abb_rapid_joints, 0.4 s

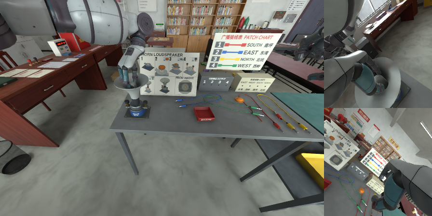R joints 83 75 -16 130 59 -80 33, 661 -396 1144, 40 -13 -91, 91 12 39, 40, tips 22 17 145, 22 99 147, 9 54 93. L joints 149 34 -116 82 129 -115 -150, 719 234 1005, 0 0 -100, 97 -25 0, 31, tips 22 -30 154, 30 -81 155, 6 -80 155. Torso joints 316. Base. Camera 251 12 1273, 74 11 -66, 14 -99 0
T_ROB_R: MoveAbsJ [83.3,75.2,-15.8,129.5,59.2,-80.2,33.2], vmax, fine, tool0;
T_ROB_R: g_MoveTo 39.6;
T_ROB_R: Set_thumb [22.3,16.7,145.1];
T_ROB_R: Set_index [21.9,99.2,146.6];
T_ROB_R: Set_middle [8.6,54.3,92.7];
T_ROB_L: MoveAbsJ [148.6,33.9,-116.0,81.8,129.5,-114.6,-149.8], vmax, fine, tool0;
T_ROB_L: g_MoveTo 30.6;
T_ROB_L: Set_thumb [21.6,-29.7,154.0];
T_ROB_L: Set_index [30.0,-81.1,155.2];
T_ROB_L: Set_middle [5.9,-80.4,154.9];
Set_torso [316.0];
Set_base [0.0,0.0,0.0];

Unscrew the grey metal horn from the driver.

T_ROB_R: g_MoveTo 39.9;
T_ROB_R: Set_thumb [21.3,16.6,145.1];
T_ROB_R: Set_index [21.4,99.3,146.0];
T_ROB_R: Set_middle [8.6,54.0,93.5];
T_ROB_L: MoveAbsJ [148.6,33.9,-116.0,81.9,129.5,-114.5,-149.7], vmax, fine, tool0;
T_ROB_L: g_MoveTo 11.7;
T_ROB_L: Set_thumb [25.5,-74.2,136.9];
T_ROB_L: Set_index [29.1,-56.2,145.1];
T_ROB_L: Set_middle [5.9,-68.4,149.3];
Set_base [0.1,-0.1,0.0];
